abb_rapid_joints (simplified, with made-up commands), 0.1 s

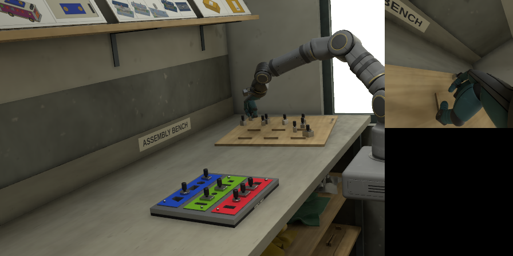R joints 41 44 37 75 -60 42 56, 618 -212 68, 2 -2 -100, 77 -64 3, 13, tips 14 21 91, 14 57 92, 6 37 62. Torso joints 442. Base. Camera -131 1417 433, 52 -83 -21, -85 -51 -10
MoveAbsJ [41.3,44.0,36.7,74.6,-59.8,42.3,56.3], v10, fine, tool0;
g_MoveTo 13.5;
Set_thumb [14.2,21.0,90.8];
Set_index [14.2,57.2,91.6];
Set_middle [5.6,36.9,62.3];
Set_torso [442.5];
Set_base [0.0,0.0,0.0];

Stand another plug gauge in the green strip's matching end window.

MoveAbsJ [41.2,44.0,36.7,74.6,-59.8,42.3,56.4], v300, fine, tool0;
g_MoveTo 13.1;
Set_thumb [14.2,20.8,90.8];
Set_index [14.1,57.6,92.0];
Set_middle [5.6,37.1,61.7];
Set_base [0.0,-52.5,0.0];
